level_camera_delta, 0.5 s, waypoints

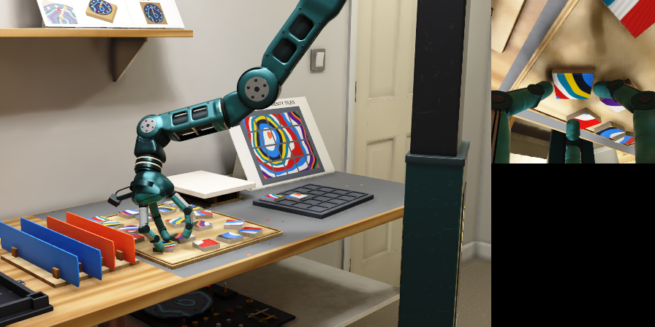R -171 442 1388, 34 94 -4, 55 -16 82, 56, tips 0 -36 153, 32 18 153, -32 18 152. Base. Camera 479, 0 19 98, 100 0 0

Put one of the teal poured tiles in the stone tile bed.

R500500500500500500475t500514498i485491497m500500500 B500500500
